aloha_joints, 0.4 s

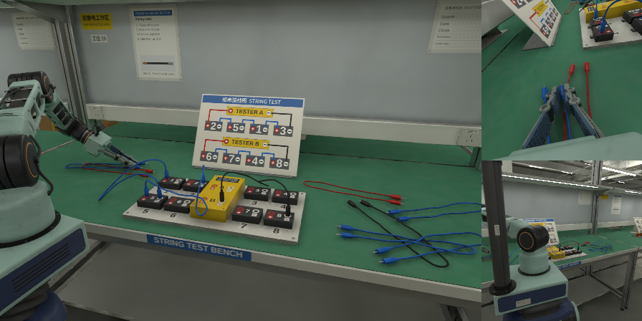R joints -43 70 -5 58 -48 81 -51, 603 210 875, 30 -77 -57, -93 -37 1, 12. Torso joints 351. Base. Camera -314 -651 1357, 86 36 -37, 38 -92 -1
[-0.753, 1.217, -0.079, 1.010, -0.831, 1.415, -0.885, 0.09, 0.351, 0.000, 0.000, 0.000]

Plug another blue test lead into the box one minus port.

[-0.753, 1.182, -0.079, 1.043, -0.831, 1.406, -0.886, 0.00, 0.351, 0.000, 0.000, 0.000]
